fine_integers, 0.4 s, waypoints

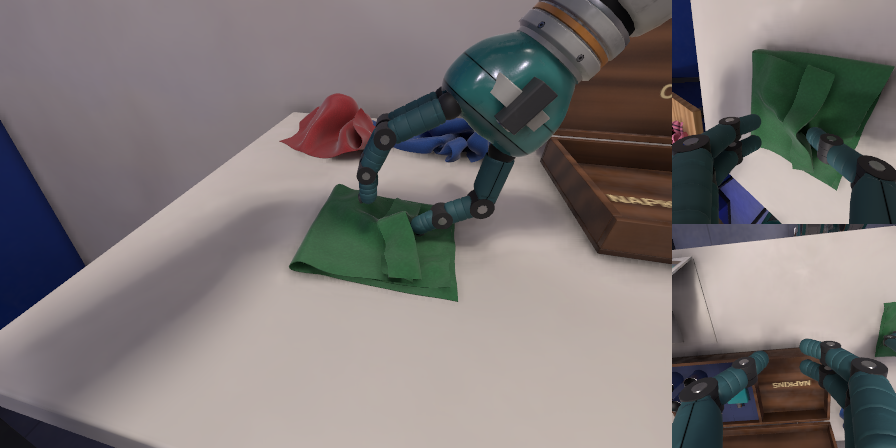R 400 -261 200, 0 0 -100, 5 100 0, 30, tips 0 -24 146, 12 23 146, -12 23 147. L 455 28 45, -5 57 -82, 7 -82 -57, 44, tips 0 31 146, 12 -30 147, -12 -30 147. Base. Head 14 34. Camera 194 22 195, 80 20 -57, 25 -97 0
39986,-26086,19994,806,31379,-38,2971,0,-2378,14584,1151,2309,14635,-1152,2296,14675,45488,2765,4519,-25297,-1155,379,4390,0,3101,14583,1152,-3015,14667,-1151,-2984,14669,0,0,0,2482,6010

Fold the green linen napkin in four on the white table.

40006,-26063,19981,805,31380,-38,3032,0,-2377,14578,1152,2320,14629,-1152,2345,14687,45512,1934,5512,-25471,-1067,303,1644,0,1600,14587,1152,-1645,14671,-1151,-1615,14673,-1,-19,0,2481,5991
